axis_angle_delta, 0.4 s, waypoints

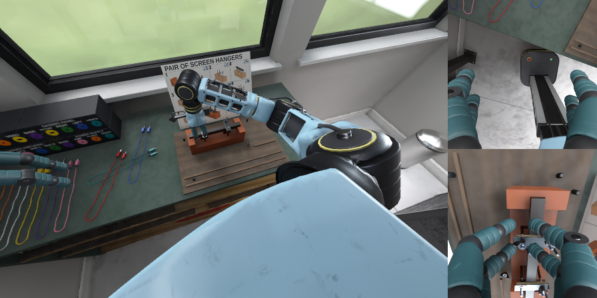R 479 -184 135, 0 0 -100, 96 -28 0, 14, tips 18 -15 131, 19 15 131, -19 15 131, -19 -16 131. L 361 199 379, 0 0 -100, 0 -100 0, 112, tips 19 66 131, 19 -66 131, -19 -66 131, -19 66 131. Base. Head -36 58. Camera 109 -40 629, 42 -31 -85, -59 -81 0

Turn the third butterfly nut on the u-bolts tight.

right position: -1.8 -0.4 1.2; rotation: 0.00 0.00 1.00 59.4; gripper: 1.3; thumb: 0.0 0.0 0.0; index: 0.0 0.0 0.0; middle: 0.0 0.0 0.0; ring: 0.0 0.0 0.0
left position: -0.1 0.0 0.0; rotation: 0.04 -1.00 -0.08 0.1
base: 0.0 0.0 0.0
